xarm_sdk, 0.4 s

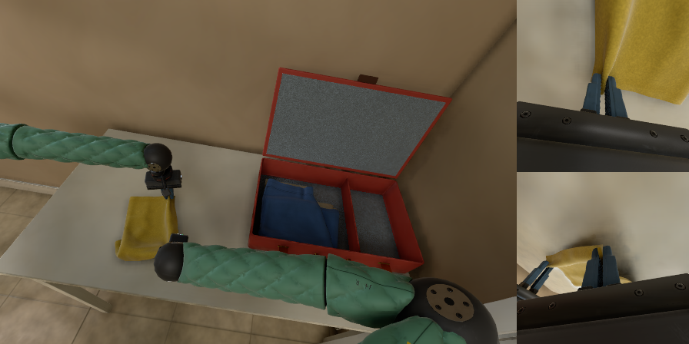R 573 -60 51, 35 33 -88, -89 -17 -42, 3. L 757 76 34, 0 -1 -100, -46 89 -1, 8. Base. Camera 357 -304 799, 64 10 -76, 30 -95 12
right.set_servo_cartesian([572.8, -59.6, 50.5, -154.4, 13.4, -72.8])
right.set_gripper_position(23)
left.set_servo_cartesian([757.3, 75.9, 33.8, -179.6, 0.0, -152.8])
left.set_gripper_position(64)
base.move(0.0, 0.0, 0.0)

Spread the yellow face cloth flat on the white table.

right.set_servo_cartesian([570.4, -47.3, 97.3, -154.3, 13.9, -73.8])
right.set_gripper_position(0)
left.set_servo_cartesian([755.8, 84.6, 81.9, -179.7, 0.0, -152.9])
left.set_gripper_position(40)
